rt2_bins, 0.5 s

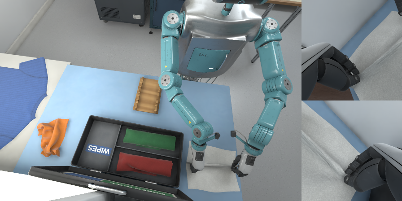R 708 -79 865, 3 -1 -100, 100 -3 3, 0, tips 16 43 122, 21 56 124, 4 56 123. L 712 105 895, 3 0 -100, -99 13 -3, 0, tips 16 -43 123, 21 -55 125, 4 -53 123. Base. Camera 801 -317 1683, -46 0 -89, -6 100 3

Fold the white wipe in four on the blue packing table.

0 127 127 145 128 128 128 255 128 128 128 128 128 128 128 128 128 128 128 128 128 128 128 255 128 128 128 128 128 128 128 128 128 128 128 128
